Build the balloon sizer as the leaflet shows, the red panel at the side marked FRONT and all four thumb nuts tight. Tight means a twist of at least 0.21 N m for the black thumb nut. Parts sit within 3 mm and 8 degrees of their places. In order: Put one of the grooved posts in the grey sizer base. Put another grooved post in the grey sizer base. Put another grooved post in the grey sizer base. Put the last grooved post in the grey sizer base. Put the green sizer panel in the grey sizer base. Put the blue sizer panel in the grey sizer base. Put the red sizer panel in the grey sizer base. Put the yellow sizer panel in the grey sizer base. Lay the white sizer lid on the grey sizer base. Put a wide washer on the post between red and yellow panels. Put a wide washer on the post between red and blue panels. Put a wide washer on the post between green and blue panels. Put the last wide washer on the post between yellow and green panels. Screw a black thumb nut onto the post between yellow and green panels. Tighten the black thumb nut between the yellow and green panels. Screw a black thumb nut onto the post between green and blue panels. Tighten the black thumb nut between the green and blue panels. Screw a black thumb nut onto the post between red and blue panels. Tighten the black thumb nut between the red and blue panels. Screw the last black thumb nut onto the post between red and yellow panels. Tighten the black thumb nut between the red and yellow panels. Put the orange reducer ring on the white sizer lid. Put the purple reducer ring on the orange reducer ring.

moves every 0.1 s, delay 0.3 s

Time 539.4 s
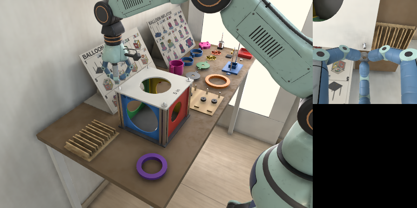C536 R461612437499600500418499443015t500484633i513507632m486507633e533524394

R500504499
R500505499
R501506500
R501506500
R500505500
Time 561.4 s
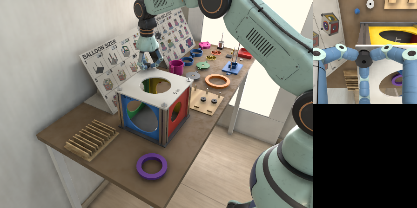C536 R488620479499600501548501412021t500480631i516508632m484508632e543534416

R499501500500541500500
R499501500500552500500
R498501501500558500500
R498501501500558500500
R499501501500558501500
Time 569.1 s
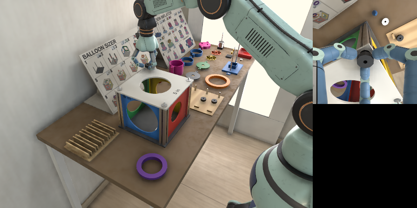C536 R488620480499600501598501518029t500477632i519511633m481511632e542535416

R500500500500444500500i501500500
R500500500500444499500
R501500500500444499500
R500500500500443500500
R500500500500444500500
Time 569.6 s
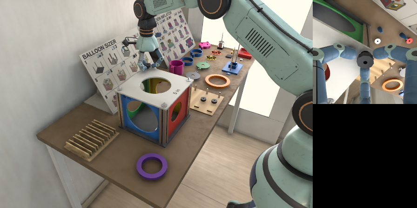C536 R488620480499600501530499596031t500476632i521512633m480512633e542535416

R500500500500444500500
R500500500500444500500
R500500500500443499500
R500500500500444499500
R500500500500443500500
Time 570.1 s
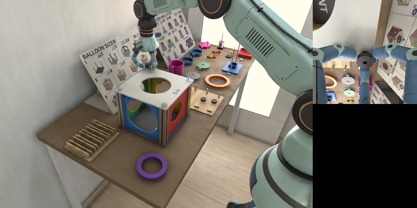C536 R488620480499600501437498578031t500476632i521512633m480512633e543534416

R500500500500443500500
R500500500500444499500
R500500500500443499500
R500500500500443500500
R500500500500443500500
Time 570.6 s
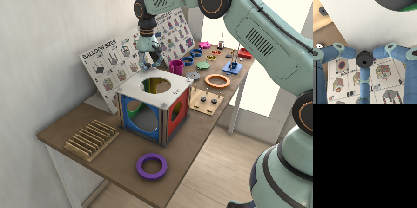C536 R488620480499600501402499482031t500476632i521512633m480512633e543534416

R500500500500443499500
R500500500500444499500
R500500500500444500500
R500500500500443500500
R500500500500447500500
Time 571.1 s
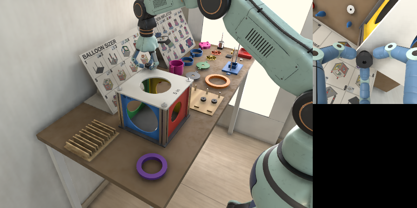C536 R488620480500600501481501402031t500476632i521512633m480512633e542535416

R500500500500467500500
R500500500500489500500
R500500500500498500500
hold
hold
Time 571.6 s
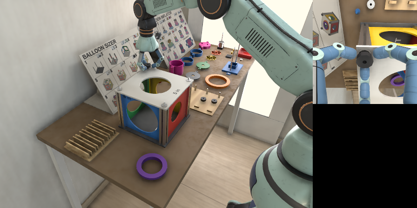C536 R488620480499600501550501414031t500476632i521512633m480512633e542535416

R500499501500502500500t500505501i495498500m504498500
R500499501500504500500
R500500501500510500500t500505500i495498500m504498500
R500500500500518500500t500501500i500500499m504498500
R500500500500529500500t500501498i496498497m503498497
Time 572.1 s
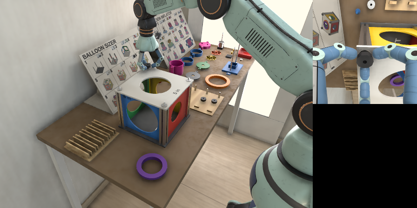C536 R488620480499600501549501413027t500478633i519511633m481511633e542535416

R500500500500541500500t500503497i493496495m506496495
R500500500500549500500t500504497i492496495m506495495
R500499501500553500500i492496496
R499499501500554500500t500504498i491496496m507495496
R499499501501554501500t500505497i491496495m507494495
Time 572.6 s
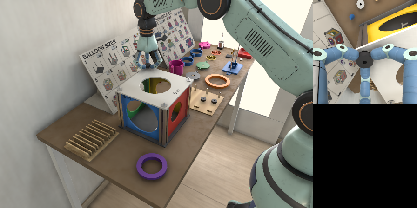C536 R488620480500600501487501401022t500481632i517509632m484510632e542535416

R500499501501555501500
R500499501500555500500
R500499501499554500500i490497495
R500499501500555501500
R500499501500554500500
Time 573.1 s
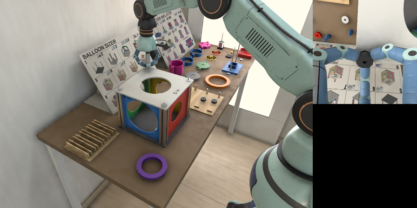C536 R488620480499600501408500460022t500481632i517509632m484510632e542535416

R500499501500555500500
R500499501500555500500
R500499501500554501500
R500499501500554501500
R501499500500554500500
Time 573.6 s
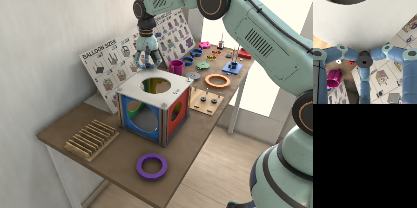C536 R488621480500600501414499552022t500481632i517509632m484509632e542535416

R501499500500555500500
R500499500500554500500
R500499500500554500500
R500499500500555500500
R500499500500556500500
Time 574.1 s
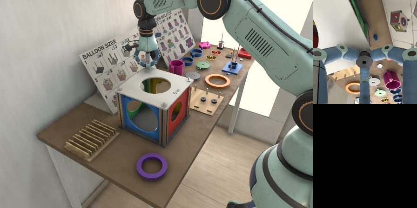C536 R488621480499600501512500599022t500481632i516509632m484509632e542535416

R500499500501555500500
R500499500501554500500
R500498499500554501500
R500499500500554501500
R500499500500555500500
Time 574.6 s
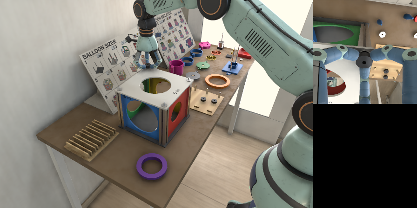C536 R488621480500600501587500549022t500481632i516509632m483509632e542535416

R499498500500555500500
R499499500500551500500
R499499500500531500500
R499499500500510500500
Rt500504498i492495495
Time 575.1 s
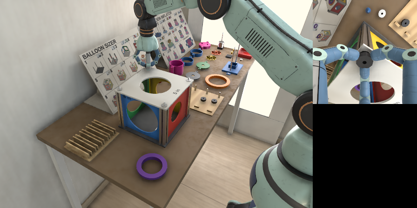C536 R488621480499600501586501450022t500481632i516510632m483509632e543535416

R499498500500500500500
hold
R499499500
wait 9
R499499500500497500500i493496495m507495495
R499499500500492500500t500501499i497498498m503498498
R499499500500481500500t500499500i501500500m499500500
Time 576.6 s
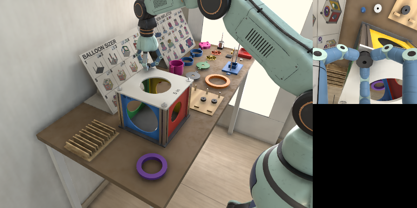C536 R488621480499600500575501434022t500481632i516509632m483509632e543535416

R499499500500468500500t500497500i502501500m498502500
R499499500500455500500t500496500i503501500m497502500
R500500500500447499500
R501500500500444499500
R501500500500443500500i501501500
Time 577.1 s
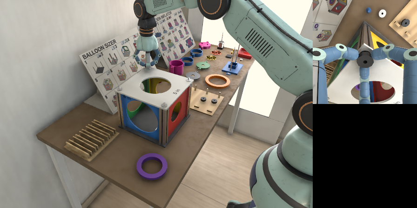C536 R487620480499600501594501466026t500479632i518510633m481510632e542535416

R500500500500443500500i501501500
R500500500500444500500
R500500500500444500500
R500500500500444500500
R500500500500443500500
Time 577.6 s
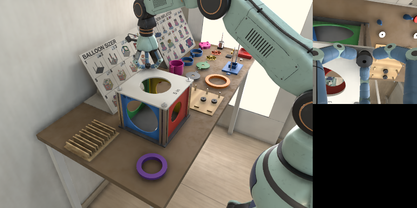C536 R488620480499600501567500574031t500476632i520512633m479511632e542535416

R500500500500444499500
R500500500500443499500t500500501
R500501500499444500500
R500500500499443500500
R500500500500444500500
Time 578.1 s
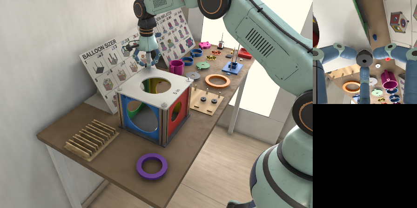C536 R488620480500600501466499594031t500476632i520512633m479511632e542535416

R500500500500443500500
R500500500500443499500
R500500500501444499500
R500500500500444500500
R500499500500443500500
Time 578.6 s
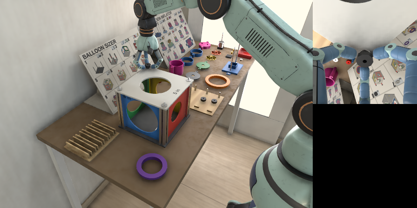C536 R488620480499600501401499513031t500476633i520512633m479511632e542535416

R500500500500443500500
R500500500500443500500
R500500500500444499500
R500500500500444499500
R500500500500444500500
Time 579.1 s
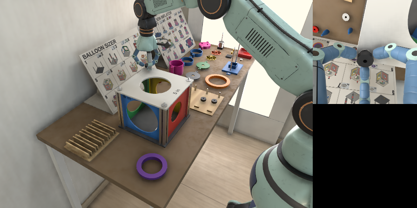C536 R488620480499600501433500426031t500476633i520512633m479511632e543535416

R500500500500443500500
R500500500500448500500
R500500500500468500500
R500500500500489500500
hold
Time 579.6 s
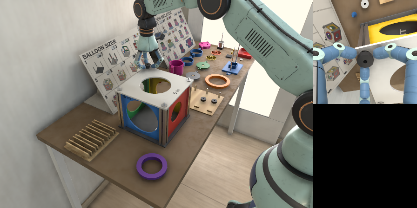C536 R488620480499600501534501406031t500476633i520512633m479511632e542535416

hold
R500500500500502500500t500505500i496497500m504498500
R500500500500504500500
R500501500500510500500t500505500i496497500m504498501
R500501500500517500500t500499500i498499500m501500500
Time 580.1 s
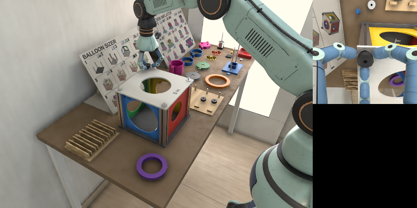C536 R488620480499600501551501414031t500476633i520512633m479511632e542535416

R500500500500529500500t500501498i496499498m503498498
R500500500500541500500t500504496i493497495m506496495
R500500500500549500500
R500500500500553500500t500504498i492497496m506495496
R499499500500554500500t500504498i491497495m507495495
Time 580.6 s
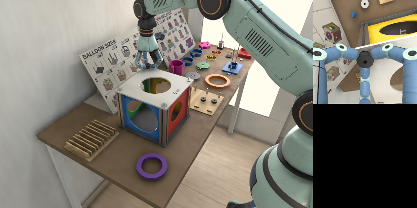C536 R488620480499600501508501400023t500480632i517509633m483510632e542535416

R499499500501555500500t500505498
R499499500501555500500
R499499500500554501500i491498495
R499499500500555501500
R499499500500555500500
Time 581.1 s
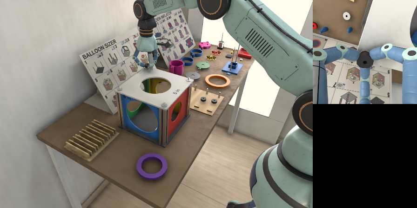C536 R488621480500600501425501434021t500481632i517508632m484510631e542535416

R499499501500555500500
R499499501500554501500
R500499501500554501500
R500499501500555500500
R500499501500555500500
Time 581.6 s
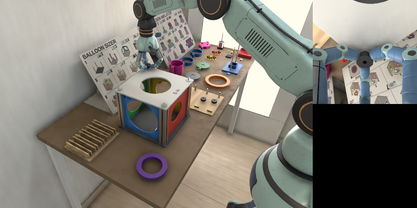C536 R488621480500600501405499532021t500481632i517508632m484509631e542535416

R500499501500555501500
R500499501501555501500
R500499501500554500500i491499495m507494495
R500499500500555500500
R500499500500554500500
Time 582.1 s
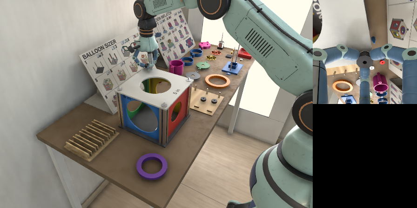C536 R488621480499600501480499598021t500481632i517508632m483509632e542535416

R500499500500555500500
R501499500500555500500
R501499500501555500500
R500499500501554500500
R500499500500554501500
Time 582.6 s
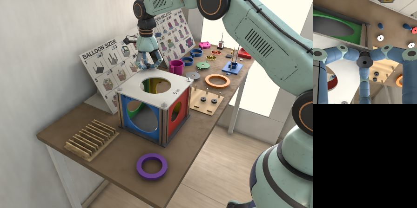C536 R488621480499600500582500557021t500481632i516509632m483509632e542535416

R500499500500555501500
R500499499500554500500
R500499499500551500500
R500499499500531500500
hold
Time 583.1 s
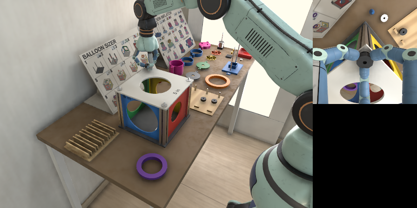C536 R488621480499600501595501468021t500481632i516509632m483509632e542535416

hold
R500499500500500500500
Rt500503498i494498497m506496496
R500499499500497500500t500501500i498499499m502499499
R499499499500493500500t500499500i501501500m499500500
R499499499500481500500t500497500i503502500m497502500
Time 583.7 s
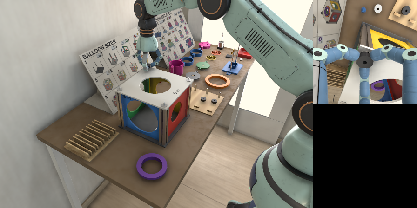C536 R488621480499600501576501435021t500481632i516509632m483509632e542535416

R500499500500468500500t500497500
R500500500500456499500
R500501500500448499500i501501500
R500500500500444500500t500499500i501501500
R501500500500443500500t500499500
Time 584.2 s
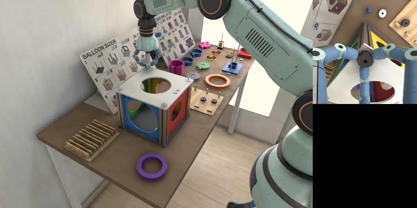C536 R488620480499600501594501467028t500478632i519511632m480511632e542535416

R501500500500443500500i501500500m500501500
R500500500500443500500i501500500
R500500500500444500500
R500500500500444500500
R500500500500443500500
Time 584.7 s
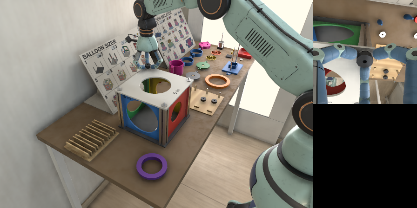C536 R488620480499600501567500574030t500477632i520511632m480512632e542535416

R500500500500443499500
R500500500500444499500
R500500500500444500500
R500500500500443500500
R500500500500444499500
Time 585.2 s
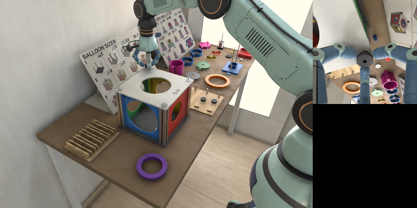C536 R488620480499600501466499594031t500477632i521512632m480512632e542535416

R500500500500443499500
R500500500500443500500
R500500500500444500500
R500500500500443499500
R500500500500443499500
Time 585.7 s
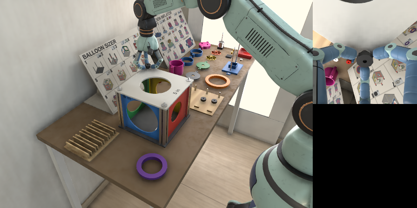C536 R488620480499600501401499514031t500477632i521512632m480512632e543534416

R499500500500444500500
R500500500500444500500
R500500500500444499500
R500500500500444499500
R500500500500444500500
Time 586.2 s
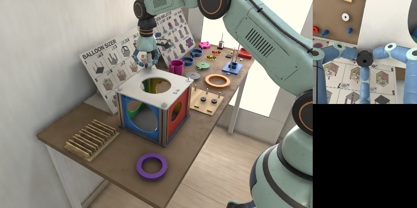C536 R488620480499600501441500419031t500477632i521512632m480512632e542535416

R500500500500443500500
R500500500500447500500
R500500500500467500500
hold
hold
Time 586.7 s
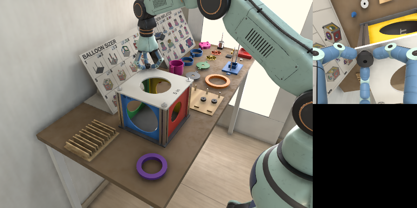C536 R488621480499600501542501409031t500477632i521512632m480512632e542535416

R500500500500500500500
hold
Rt500505500i496498500m504498500
R500500500500502500500
R500500500500504500500i496498500
R500500500500510500500t500499500i499500500m499500500
R500501500500517500500t500501499i497498498m503498498
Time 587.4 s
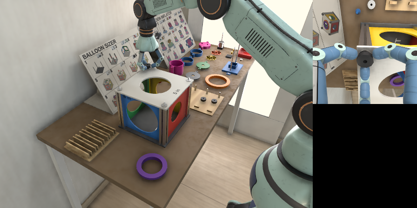C536 R488621480499600501550501413025t500480632i518510632m482511632e542535416

R500501501500529500500t500504497i493496496m506496496
R500500501500541500500t500506497i491495495m509494495
R500499500500549500500t500505497i492496495
R500499500500552500500m507495496
R500499500500553500500
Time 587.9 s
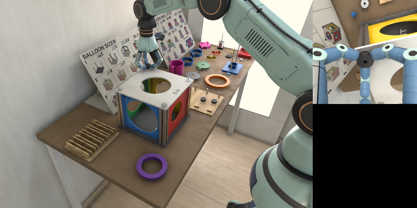C536 R488621480499600501515501401022t500481632i517509632m483510631e542535416

R500499500500555500500
R500499500500555500500
R500499500500555501500
R500499500501555501500
R500499500500555500500
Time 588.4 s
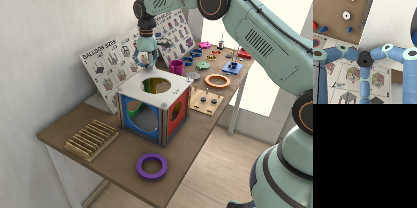C536 R488621480500600501425500434022t500481632i517509632m484510631e542535416

R500499500500554500500
R500500500500554500500
R500499500500555500500
R499499500500554501500
R499499500500555501500
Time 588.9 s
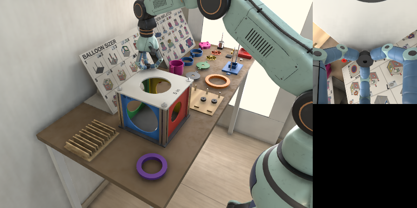C536 R488621480500600501409499542022t500481632i517509632m484509632e542535416

R500499500500555500500
R499499500500554500500
R499499500500554500500
R499499500500555501500
R499499500500555501500
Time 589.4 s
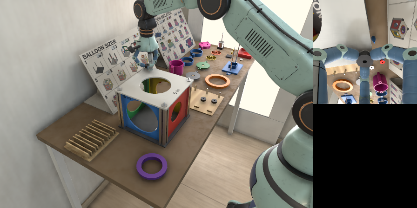C536 R488621480500600501480499598022t500481632i517508632m484509632e542535416

R500499500500555500500
R499499501500555500500
R499499501501554500500
R500499501501554500500
R500499501500555500500
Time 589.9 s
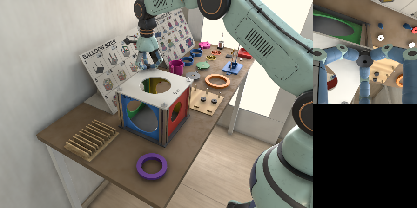C536 R488621480499600500575500566022t500481632i517509632m483509632e542535416

R500499501500555500500
R500499501500555500500
R500499500500551500500
R500499501500532500500
hold
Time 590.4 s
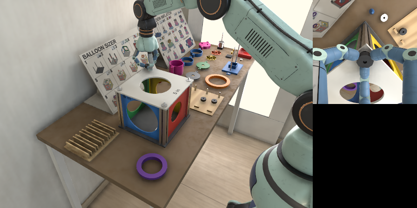C536 R488621480500600501595501469022t500481632i517509632m483509632e542535416

hold
hold
R500499500500497500500t500502499i496498498m504497498
R500499500500493500500t500499500i499500500m501500500
R500499501500481500500t500498500i502501500m498501500
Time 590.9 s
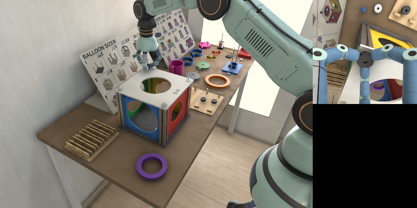C536 R488621480500600501576501435022t500481631i517509632m483509632e542535416

R500499501500468500500t500497500i503501500m497502500
R500500500500456500500t500497500
R501501500500448500500
R501501500500444500500i501501500
R500500500500443500500
